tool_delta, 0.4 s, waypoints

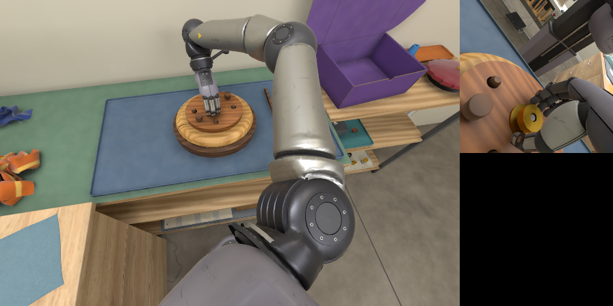R -52 491 445, 1 100 0, 26 0 -97, 44, tips 13 11 104, 18 68 105, 3 67 105, -11 68 102. Base. Head -45 61. Camera 608, 0 87 49, 100 0 0

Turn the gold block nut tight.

R501499500500499500487t500507500i500492500m500493500r500492500 E500500
